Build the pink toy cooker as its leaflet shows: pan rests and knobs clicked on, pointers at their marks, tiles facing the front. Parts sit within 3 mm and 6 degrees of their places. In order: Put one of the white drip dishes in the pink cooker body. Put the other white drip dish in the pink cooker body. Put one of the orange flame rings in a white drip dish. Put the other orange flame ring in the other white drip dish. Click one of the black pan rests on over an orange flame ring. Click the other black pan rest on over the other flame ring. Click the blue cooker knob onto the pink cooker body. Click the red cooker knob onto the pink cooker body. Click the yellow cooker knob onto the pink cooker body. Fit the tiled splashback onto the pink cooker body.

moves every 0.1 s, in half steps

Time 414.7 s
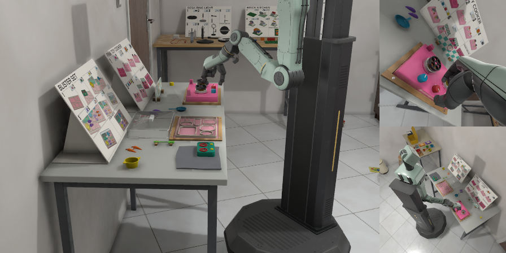C520 R527631762507593535402500518028t520523649i520588650m508552589r487548579e597603673

R496496498512532497500
R496496498510532497500
R496498498510534497500
R496498498510534497500
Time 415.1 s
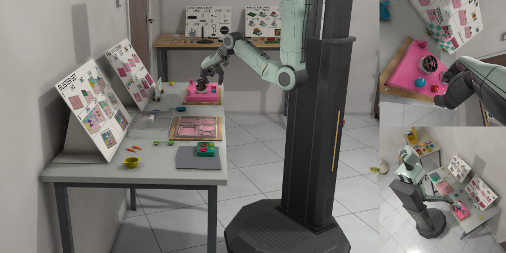C520 R527630762519590539410500543028t520523649i520588650m508552589r487548579e600603671

R496498498508532495500
R496498500508532495500
R496496500507534493500
R496496500507534493500
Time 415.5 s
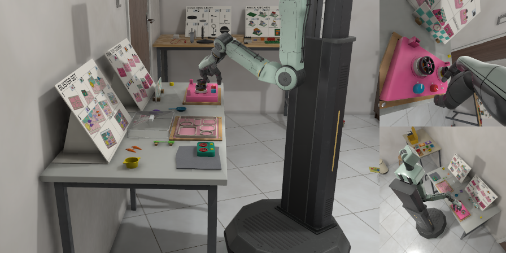C520 R526629762532587537424500565028t520523649i520588650m508552589r487548579e599603674

R494498503507532493500
R494498503507532491500
R496496500505534491500
R496498500505534491500
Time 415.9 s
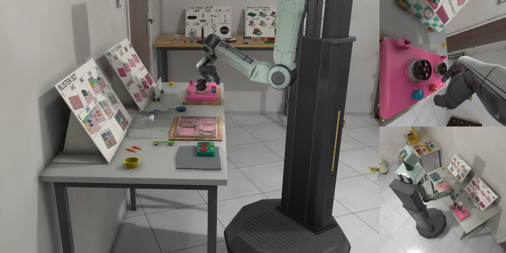C520 R526628762546583532443500582028t520523649i520588650m508552589r487548579e591603680

R496498502503532492500
R498496502503522494500
R498496500502514496500
hold
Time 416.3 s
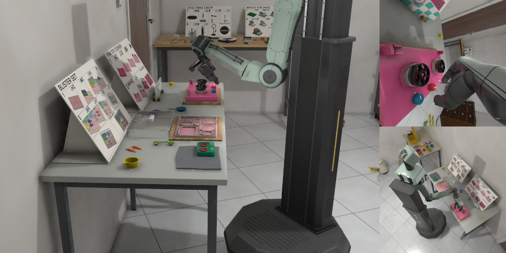C520 R526628762555580525459500591028t520523649i520588650m508552589r487548579e583603683

R500498500
hold
hold
hold
R502508500t500503500i500498500
